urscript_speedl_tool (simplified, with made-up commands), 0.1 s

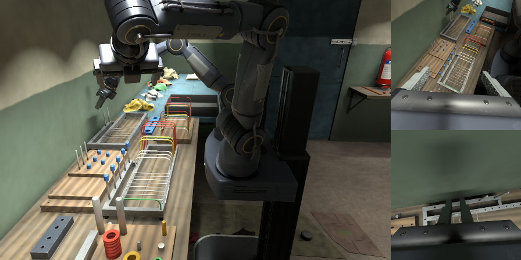R -492 407 1258, -56 83 7, 13 0 99, 16. L -158 137 609, -25 64 72, 94 0 33, 110. Base. Camera 1445, 0 39 92, 100 0 0

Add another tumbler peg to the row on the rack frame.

right: speedl(in_tool([-0.075, -0.234, 0.005, 0.15, -0.09, -0.22]), a=5)
right: rq_move(217)
left: speedl(in_tool([0.000, 0.000, 0.000, 0.00, 0.00, 0.00]), a=5)
left: rq_move(0)
set_base([0.000, 0.000, 0.00])
